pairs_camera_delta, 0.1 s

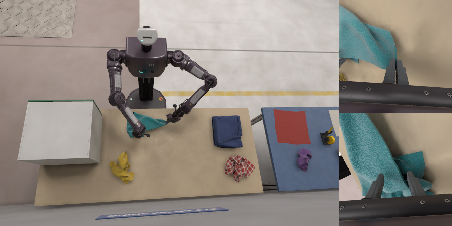R -254 150 1841, -1 -4 100, -24 97 4, 47. L -13 76 1864, -50 40 77, 86 14 49, 2. Base. Camera 2686, 10 -33 -94

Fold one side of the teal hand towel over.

R: position x=-2 y=+0 z=+12 rotation rx=-0.2 ry=+0.0 rz=+0.0 | L: position x=+0 y=+0 z=+0 rotation rx=+0.1 ry=+0.0 rz=+0.0 grip=-2 | base forward=+0 left=+0 turn_left=+0.0
